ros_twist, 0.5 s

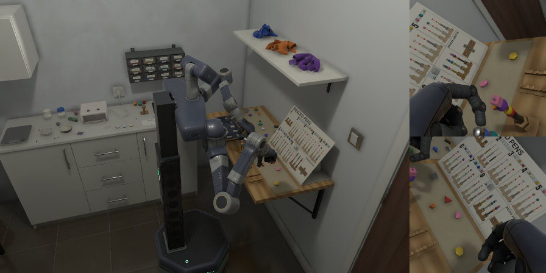R 320 -291 1066, 0 0 -100, 87 49 0, 13, tips 17 27 106, 18 66 108, 6 43 74, -10 40 66, -21 39 59. L 345 -16 1015, 0 0 -100, -77 64 0, 0, tips 7 -36 106, 28 -58 108, 7 -44 73, -10 -41 65, -22 -39 59. Base. Camera -297 -1358 2062, 23 79 -57, 96 -28 0

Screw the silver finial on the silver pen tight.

right_twist: {linear: {x: 0.000, y: 0.000, z: 0.000}, angular: {x: 0.00, y: 0.00, z: 0.00}}
right_gripper: {position: 0.013}
right_thumb: {thumb_x: 0.000, thumb_y: 0.000, thumb_z: 0.000}
right_index: {index_x: 0.000, index_y: 0.000, index_z: 0.000}
right_middle: {middle_x: 0.000, middle_y: 0.000, middle_z: 0.000}
right_ring: {ring_x: 0.000, ring_y: 0.000, ring_z: 0.000}
right_little: {little_x: 0.000, little_y: 0.000, little_z: 0.000}
left_twist: {linear: {x: 0.000, y: 0.000, z: 0.000}, angular: {x: 0.00, y: 0.00, z: 0.00}}
left_gripper: {position: 0.003}
left_thumb: {thumb_x: 0.022, thumb_y: -0.002, thumb_z: -0.002}
left_index: {index_x: -0.020, index_y: -0.001, index_z: -0.002}
left_middle: {middle_x: 0.000, middle_y: 0.000, middle_z: 0.000}
left_ring: {ring_x: 0.000, ring_y: 0.000, ring_z: 0.000}
left_little: {little_x: 0.000, little_y: 0.000, little_z: 0.000}
cmd_vel: {linear: {x: 0.000, y: 0.000}, angular: {z: 0.000}}
